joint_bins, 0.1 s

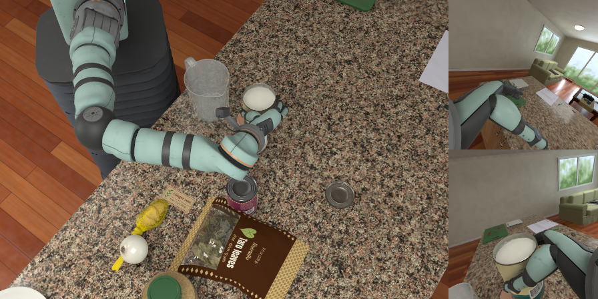R joints -32 99 31 76 -41 86 140, 384 -491 255, -8 83 -56, 99 10 0, 65, tips 10 -1 105, 17 77 105, 3 78 105. L joints 88 73 -27 142 -135 99 -67, 367 80 408, 31 -83 -46, -91 -40 10, 81, tips 13 10 103, 18 -89 104, 3 -89 105. Torso joints 282. Camera 268 -1093 1205, 2 47 -88, 99 -15 -6

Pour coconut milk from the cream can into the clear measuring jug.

129 128 129 141 127 129 126 161 128 128 128 128 128 128 128 128 128 128 128 128 128 128 128 128 255 128 128 128 128 128 128 128 128 128 128
